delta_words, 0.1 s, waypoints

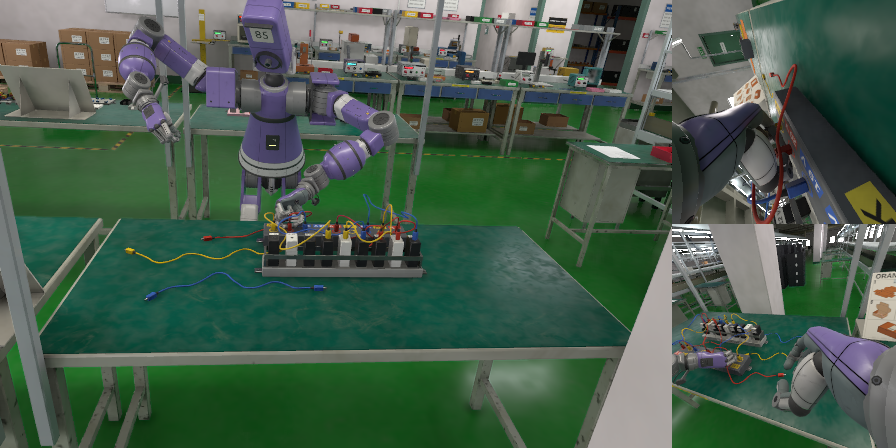R -458 425 1518, 62 77 12, 15 3 -99, 9, tips 17 30 107, 18 64 108, 6 44 74, -10 40 66. L -97 638 1385, 17 46 -87, 99 -6 16, 1, tips 16 -35 106, 19 -57 108, 7 -45 63, -10 -44 55. Base. Camera 692, 3 40 91, 100 -7 0

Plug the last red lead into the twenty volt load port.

R right 0 close 1t501500500i500500500m500500499r500500499 L right 2 down 8 away 2 tipaway 0 close 1t504480488i504519487m500500500 B501500500
